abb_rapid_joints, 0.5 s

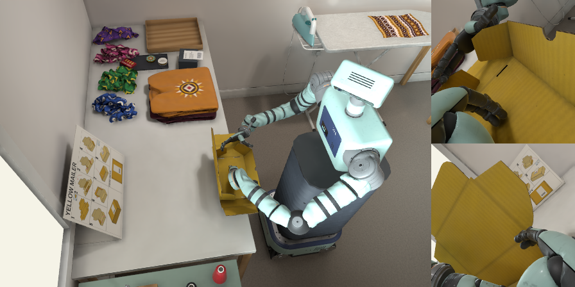R joints 5 25 -12 104 122 -37 18, 451 -110 86, 4 99 10, 100 -4 -4, 81, tips 13 -31 89, 18 110 90, 4 111 91. L joints 61 32 -57 83 104 -69 -22, 488 6 14, 0 -1 -100, 1 100 -1, 64, tips 13 0 104, 18 -77 106, 4 -76 105. Torso joints 230. Base. Camera 754 754 1368, -13 -57 -81, -99 16 4
T_ROB_R: MoveAbsJ [5.1,24.5,-12.4,103.7,121.7,-37.1,17.6], vmax, fine, tool0;
T_ROB_R: g_MoveTo 80.6;
T_ROB_R: Set_thumb [12.8,-30.8,88.7];
T_ROB_R: Set_index [17.7,109.9,89.8];
T_ROB_R: Set_middle [4.1,110.7,90.5];
T_ROB_L: MoveAbsJ [60.9,32.4,-57.0,83.2,103.6,-69.4,-22.1], vmax, fine, tool0;
T_ROB_L: g_MoveTo 63.5;
T_ROB_L: Set_thumb [13.0,-0.2,104.0];
T_ROB_L: Set_index [17.8,-76.7,105.5];
T_ROB_L: Set_middle [3.8,-76.0,104.7];
Set_torso [229.9];
Set_base [0.0,0.0,0.0];

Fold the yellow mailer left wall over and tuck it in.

T_ROB_R: MoveAbsJ [5.1,23.7,-11.9,102.9,122.3,-38.2,15.9], vmax, fine, tool0;
T_ROB_R: Set_thumb [12.8,-25.9,93.7];
T_ROB_R: Set_index [17.7,104.4,93.8];
T_ROB_R: Set_middle [2.3,104.3,96.0];
T_ROB_L: MoveAbsJ [59.9,32.0,-56.6,82.2,103.7,-68.6,-24.0], vmax, fine, tool0;
T_ROB_L: g_MoveTo 54.5;
T_ROB_L: Set_thumb [13.0,-7.2,105.0];
T_ROB_L: Set_index [17.8,-71.2,105.5];
T_ROB_L: Set_middle [3.8,-73.0,105.2];
Set_base [0.1,0.0,0.0];
